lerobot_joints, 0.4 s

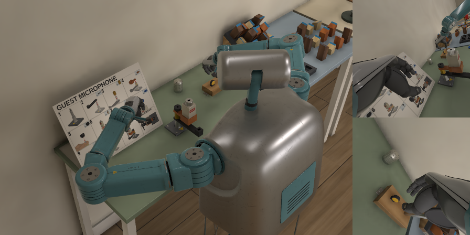R joints 98 59 -107 93 45 -57 48, 597 -412 102, 0 -34 -94, 100 -1 0, 31, tips 15 24 124, 24 70 126, 7 70 125. L joints 88 58 -83 119 71 -31 34, 507 98 222, 9 -45 -89, -75 56 -36, 37, tips 15 -20 125, 24 -73 125, 6 -73 125. Torso joints 269. Base. Camera -507 873 1379, 53 -50 -68, -69 -72 0
{"right_j1.pos": 97.9, "right_j2.pos": 58.5, "right_j3.pos": -106.7, "right_j4.pos": 92.6, "right_j5.pos": 45.3, "right_j6.pos": -56.8, "right_j7.pos": 47.8, "right_grip.pos": 33, "right_thumb_x.pos": 15.3, "right_thumb_y.pos": 23.6, "right_thumb_z.pos": 123.9, "right_index_x.pos": 23.5, "right_index_y.pos": 69.8, "right_index_z.pos": 125.7, "right_middle_x.pos": 6.5, "right_middle_y.pos": 70.2, "right_middle_z.pos": 125.5, "left_j1.pos": 88.0, "left_j2.pos": 58.1, "left_j3.pos": -83.2, "left_j4.pos": 118.8, "left_j5.pos": 70.7, "left_j6.pos": -31.1, "left_j7.pos": 33.9, "left_grip.pos": 39, "left_thumb_x.pos": 14.6, "left_thumb_y.pos": -20.4, "left_thumb_z.pos": 124.7, "left_index_x.pos": 23.6, "left_index_y.pos": -72.8, "left_index_z.pos": 125.4, "left_middle_x.pos": 6.1, "left_middle_y.pos": -72.6, "left_middle_z.pos": 124.8, "t1.pos": 269.2, "forward.pos": 0.0, "left.pos": 0.0, "turn_left.pos": 0.0}

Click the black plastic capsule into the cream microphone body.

{"right_j1.pos": 97.3, "right_j2.pos": 58.4, "right_j3.pos": -106.7, "right_j4.pos": 92.3, "right_j5.pos": 44.8, "right_j6.pos": -56.3, "right_j7.pos": 48.2, "right_grip.pos": 33, "right_thumb_x.pos": 15.4, "right_thumb_y.pos": 23.3, "right_thumb_z.pos": 123.9, "right_index_x.pos": 24.1, "right_index_y.pos": 69.9, "right_index_z.pos": 125.5, "right_middle_x.pos": 6.1, "right_middle_y.pos": 70.1, "right_middle_z.pos": 125.4, "left_j1.pos": 88.0, "left_j2.pos": 58.1, "left_j3.pos": -83.2, "left_j4.pos": 118.8, "left_j5.pos": 70.7, "left_j6.pos": -31.1, "left_j7.pos": 33.9, "left_grip.pos": 38, "left_thumb_x.pos": 14.7, "left_thumb_y.pos": -20.4, "left_thumb_z.pos": 124.8, "left_index_x.pos": 23.4, "left_index_y.pos": -72.1, "left_index_z.pos": 125.3, "left_middle_x.pos": 6.1, "left_middle_y.pos": -73.0, "left_middle_z.pos": 124.8, "t1.pos": 269.2, "forward.pos": 0.1, "left.pos": 0.0, "turn_left.pos": 0.0}
